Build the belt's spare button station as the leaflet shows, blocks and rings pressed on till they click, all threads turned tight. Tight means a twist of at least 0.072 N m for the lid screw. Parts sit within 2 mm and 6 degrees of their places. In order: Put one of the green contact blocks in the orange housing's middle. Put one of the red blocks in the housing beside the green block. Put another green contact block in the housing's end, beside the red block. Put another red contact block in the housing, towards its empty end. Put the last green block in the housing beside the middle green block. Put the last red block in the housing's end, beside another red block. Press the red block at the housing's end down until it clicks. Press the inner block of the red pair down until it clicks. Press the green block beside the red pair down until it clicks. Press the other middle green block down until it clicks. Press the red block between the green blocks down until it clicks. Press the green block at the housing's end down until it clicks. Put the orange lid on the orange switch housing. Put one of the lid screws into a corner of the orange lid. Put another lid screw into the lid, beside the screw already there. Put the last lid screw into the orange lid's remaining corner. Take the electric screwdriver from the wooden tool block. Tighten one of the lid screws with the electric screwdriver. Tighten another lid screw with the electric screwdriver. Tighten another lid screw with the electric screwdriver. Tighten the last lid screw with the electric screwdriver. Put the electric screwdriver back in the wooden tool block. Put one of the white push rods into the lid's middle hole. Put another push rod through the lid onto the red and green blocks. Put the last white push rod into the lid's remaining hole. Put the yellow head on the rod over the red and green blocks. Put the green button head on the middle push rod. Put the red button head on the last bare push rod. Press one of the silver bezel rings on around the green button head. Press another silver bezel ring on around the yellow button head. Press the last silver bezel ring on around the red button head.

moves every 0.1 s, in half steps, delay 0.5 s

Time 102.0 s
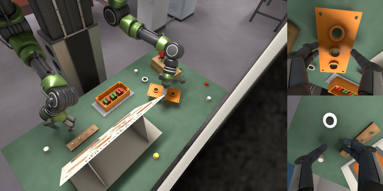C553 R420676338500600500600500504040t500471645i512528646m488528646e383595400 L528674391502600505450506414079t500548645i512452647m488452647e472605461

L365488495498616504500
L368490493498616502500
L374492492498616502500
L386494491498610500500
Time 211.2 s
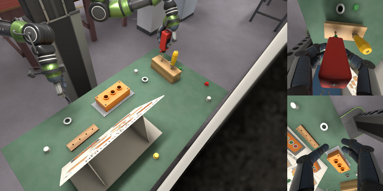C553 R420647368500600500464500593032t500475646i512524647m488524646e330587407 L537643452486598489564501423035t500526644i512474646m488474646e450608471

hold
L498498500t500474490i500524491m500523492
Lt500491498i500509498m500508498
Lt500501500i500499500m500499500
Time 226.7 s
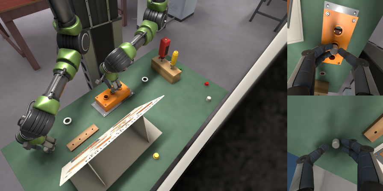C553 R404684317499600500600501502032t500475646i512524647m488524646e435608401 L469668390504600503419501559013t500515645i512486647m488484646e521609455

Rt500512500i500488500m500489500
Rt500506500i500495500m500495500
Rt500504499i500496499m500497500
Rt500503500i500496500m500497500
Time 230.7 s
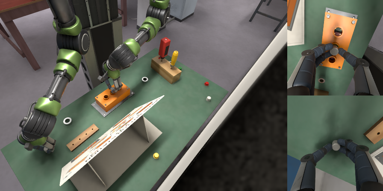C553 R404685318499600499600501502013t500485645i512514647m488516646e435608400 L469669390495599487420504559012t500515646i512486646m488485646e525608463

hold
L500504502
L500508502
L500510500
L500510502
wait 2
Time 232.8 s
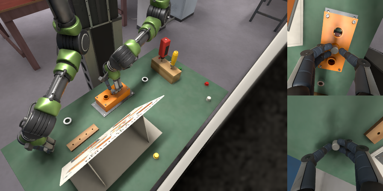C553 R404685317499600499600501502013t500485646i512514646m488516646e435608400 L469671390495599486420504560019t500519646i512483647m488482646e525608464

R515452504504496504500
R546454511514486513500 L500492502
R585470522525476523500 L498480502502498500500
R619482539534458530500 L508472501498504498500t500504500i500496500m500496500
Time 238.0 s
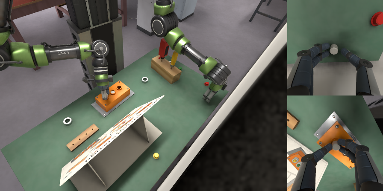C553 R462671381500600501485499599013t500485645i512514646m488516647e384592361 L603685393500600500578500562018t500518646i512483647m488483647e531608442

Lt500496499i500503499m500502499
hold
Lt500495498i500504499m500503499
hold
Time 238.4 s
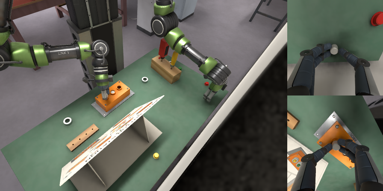C553 R462671381500600501485499599013t500485645i512514646m488516647e384592361 L603685393500600500578500562014t500516645i512484647m488484646e531608442

hold
hold
hold
hold
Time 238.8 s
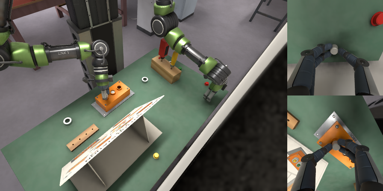C553 R462671381500600501485499599013t500485645i512514646m488516647e384592361 L603685393500600500578500562013t500515645i512485647m488484646e531608442

hold
hold
hold
hold
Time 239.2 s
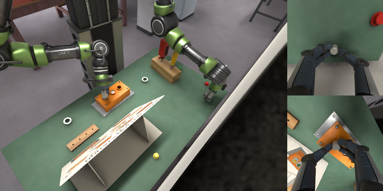C553 R462671381500600501485499599013t500485645i512514646m488516647e384592361 L603685393500600500578500562013t500515645i512485647m488484646e531608442

R498500502
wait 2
Rt500502499i500498499m500498499 L500486502
Rt500501500i500499500m500499500 L498472502
Rt500498500i500502500m500502500 L488452499498494500500
Rt500497500i500503500m500503500 L467442494494484503500
Rt500496500i500504500m500505500 L424444485487462506500
R498498502i500504500 L381452479481442508500
R498488502500498500500t500497500m500502500 L347454485475426509500
R498474502 L332450495471420509500
R492458487500506500500 L328460506467418508500
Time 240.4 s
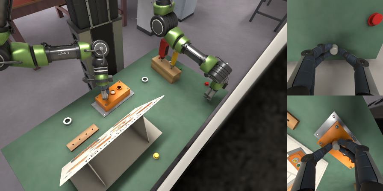C553 R462671381500600501485499599016t500483645i512516647m488517647e385592361 L601679392500600499576501565013t500515645i512485647m488484646e529608443

R486446467498518500500 L332474511463422508500
R476442444498530500500 L349488515465432508500
R472442431498536500500 L367494515469444510500t500497499i500505498
R467444423498540500500 L381498514471452511500
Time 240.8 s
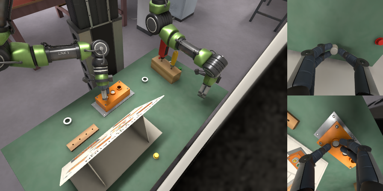C553 R462670381500600501485499599023t500480645i512519647m488520647e384592361 L582671389499599487551512585013t500515645i512485647m488484646e520609452

R469442421498540500500 L385500513478456515500
R469438419498540500500 L383500513482458518500
R471440425498538500500 L377496512488458521500
R479456442498528500500 L362492512499456526500
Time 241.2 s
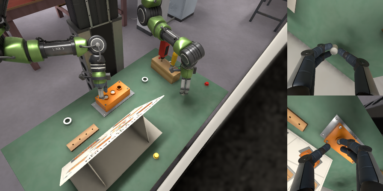C553 R458660373500600501499499600024t500479645i512520647m488520647e375588374 L552666390507594466506534594013t500515645i512485647m488484646e512607471

R486474465498518500500 L346488512512452531500
R492490483 L338488510524450532500
L334488509534446530500
L330492509543442527500
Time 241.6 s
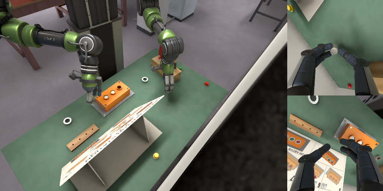C553 R453651361500600501519499598024t500479645i512520647m488520647e377587406 L534666392510590458482543588013t500515645i512485646m488484646e514603485

R500500498 L332494513547440523500
L353494519546444519500
L388498521540456514500
L437512515
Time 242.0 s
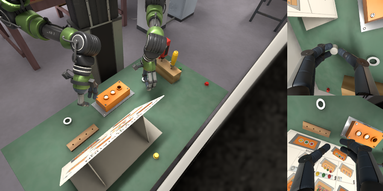C553 R451646355500600500530500595024t500479645i512520647m488520647e382588415 L505664394506595469448529580013t500515645i512485646m488484646e524604482

L477524507
L498520502502498502500
hold
hold
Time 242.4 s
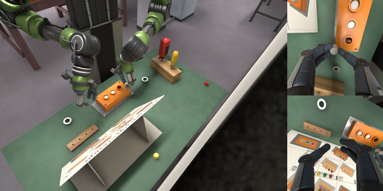C553 R451646354500600500530500595024t500479645i512520647m488520647e382588415 L479663397502600496422504563013t500515645i512485646m488484646e526608468

L502502500
hold
hold
hold
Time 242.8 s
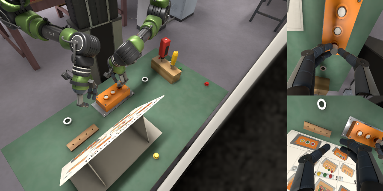C553 R451646354500600500530500595024t500479645i512520647m488520647e382588415 L476666398500600501419500559013t500515645i512485646m488484646e525608466

hold
hold
R502500502
hold
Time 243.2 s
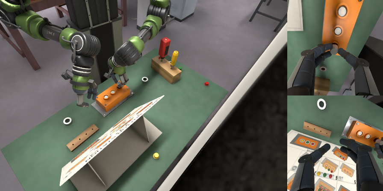C553 R451646354500600500530500595024t500479645i512520647m488520647e382588415 L477666398500600500420500559013t500515645i512485646m488484646e525608466

R502500500 L500500500
hold
R502498500
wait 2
L500506502496500500500
L500514504494500503500
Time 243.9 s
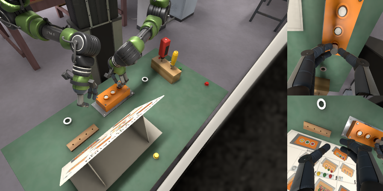C553 R451646354500600500530500595024t500479645i512520647m488520647e382588414 L476666398500600500420500559013t500515645i512485646m488484646e525608466

L500522504494500503500
L500526504
L500518502
hold
L500502500
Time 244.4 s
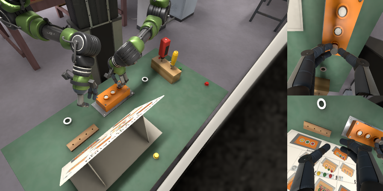C553 R451646354500600500530500595024t500479645i512520647m488520647e382588414 L476667398500600499420500559013t500515645i512485646m488484646e526608467

hold
hold
Lt500498500i500502500m500501500
Lt500499500i500501500m500501500
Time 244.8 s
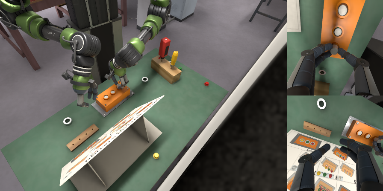C553 R451646354500600500530500595024t500479645i512520647m488520647e382588414 L476671398499600498420501559013t500515645i512485646m488484646e526608468

Lt500501500i500498500m500498500
Lt500503500i500497500m500497500
Lt500504500i500496500m500496500
hold
Lt500503500m500499500
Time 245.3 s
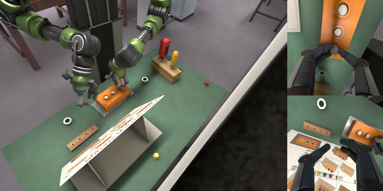C553 R451646354500600500530500595024t500479645i512520647m488520647e382588414 L476671398499600498420501559014t500515646i512485647m488484646e526608468

hold
L500494500
L500482500t500501500
L510472497498498500500t500505500i500495500m500496500
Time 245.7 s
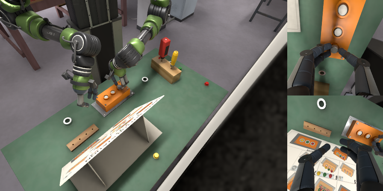C553 R451646354500600500530500595024t500479645i512520647m488520647e382588414 L476671398499600498420501559020t500519646i512481647m488481646e526608467

L529468491494496499500
L563476473488492497500
L604488456481488496500
L637498444473480497500
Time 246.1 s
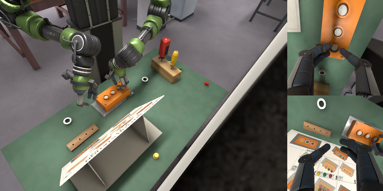C553 R451646354500600500530500595024t500479645i512520647m488520647e382588414 L476669398499600497419501559023t500521646i512481647m488480646e526608467

L654502440463470496500
L657506444458462499500
L648512443452456503500
L639512430457464509500
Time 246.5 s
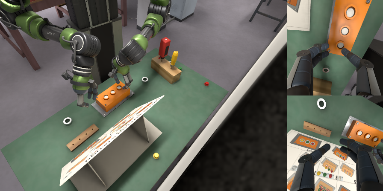C553 R451646354500600500530500595024t500479645i512520647m488520647e382588414 L485665394500600492417505556032t500525646i512476647m488477646e525607471

L628504409471480509500
L622494383483492508500
L612494370491498507500
L597498362495498507500
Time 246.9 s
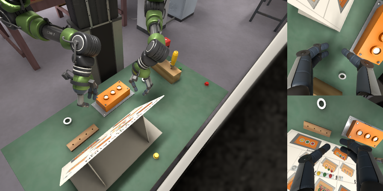C553 R451646354500600500530500595024t500479645i512520647m488520647e382588414 L511666383503595470408514536032t500525646i512476647m488476646e517605479

L576504354497498508500
R500500502 L545506366499498508500
L516508390501498506500
L492510414503496506500
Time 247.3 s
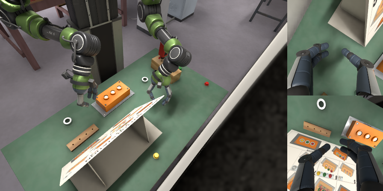C553 R451646354500600500530500595024t500479645i512520647m488520647e382588414 L534666362500590457404512526032t500525646i512476647m488476646e515608463

L484512427
L474514432504496504500
L464516434504496504500
L454520435505496506500
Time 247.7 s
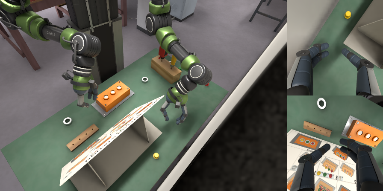C553 R452646354500600500530500595024t500479645i512520647m488520647e382588414 L542668342496590457403508525032t500525646i512476647m488476646e526608440

L448522435505496506500
L449520441505496506500
L450516449504496504500
L453514457504496504500
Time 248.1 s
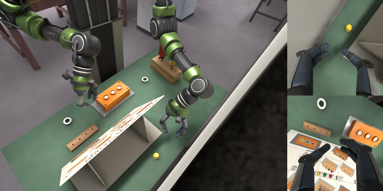C553 R451646354500600500530500595024t500479645i512520647m488520647e382588414 L537671328495591459403505522032t500525646i512476647m488476646e529605428

L453514461504496504500
L464514470
L480518486
L496516498
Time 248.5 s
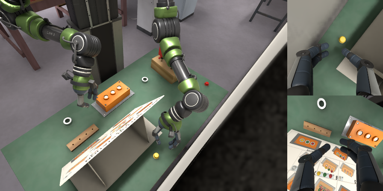C553 R451646354500600500530500595024t500479645i512520647m488520647e382588414 L530674318494592462402502520032t500525646i512476647m488476646e529601417

L501510506500500500500
hold
hold
hold
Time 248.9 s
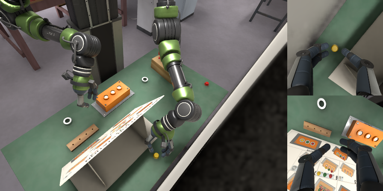C553 R451646354500600500530500595024t500479645i512520647m488520647e382588414 L523678312493593464402500518032t500525646i512476647m488476646e528598410

hold
hold
hold
hold
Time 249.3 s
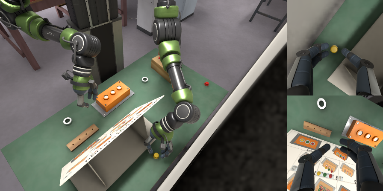C553 R451646354500600500530500595024t500479645i512520647m488520647e382588414 L523679313493593464402500518032t500525646i512476647m488476646e528598410

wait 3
L500502504
L501510506
L501528506
L501544506
L500542504
L500528502
L500512502
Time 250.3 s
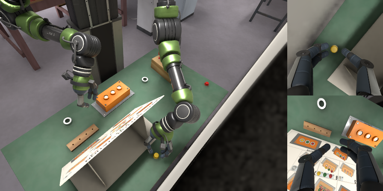C553 R451646354500600500530500595024t500479645i512520647m488520647e382588414 L523680313493593464402500518032t500525646i512476647m488476646e528598410

hold
hold
hold
Lt500491500i500509500m500508500
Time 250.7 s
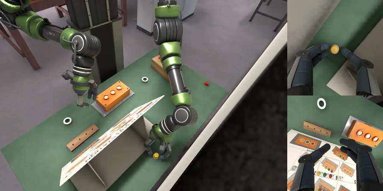C553 R451646354500600500530500595024t500479645i512520647m488520647e382588414 L523686313493593464402500518032t500525646i512476647m488476646e529596406

Lt500498499i500502499m500501500
Lt500494498i500505498m500504499
Lt500494498i500505498m500505499
hold
Li500504500
hold
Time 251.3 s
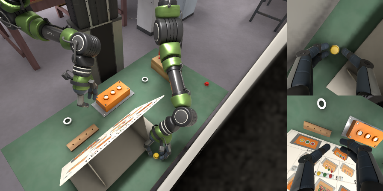C553 R451646354500600500530500595024t500479645i512520647m488520647e382588414 L523686313493593464402500518023t500521646i512480647m488480647e529596406

Li500503500
Lt500498500m500502500
hold
Lt500497499i500503499
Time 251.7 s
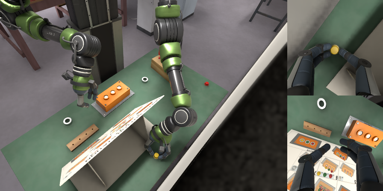C553 R451646354500600500530500595024t500479645i512520647m488520647e382588414 L523687313493593464402500518016t500516644i512483645m488483646e529596406

hold
Lt500496499i500504499
Lm500502499
L500498502
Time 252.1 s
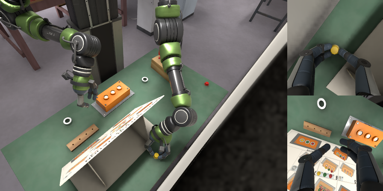C553 R451646354500600500530500595024t500479645i512520647m488520647e382588414 L523686313493593464402500518015t500516644i512484646m488484646e529596406

L498488500
L498476500
L503466506t500498500
L507462511t500499500i500503499m500500501
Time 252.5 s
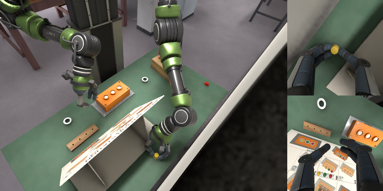C553 R451646354500600500530500595024t500479645i512520647m488520647e382588414 L523686313493593464402500518014t500516644i512484646m488484646e529596406

L510462517498500500500
L512462521
L522468534498500502500
L531474545
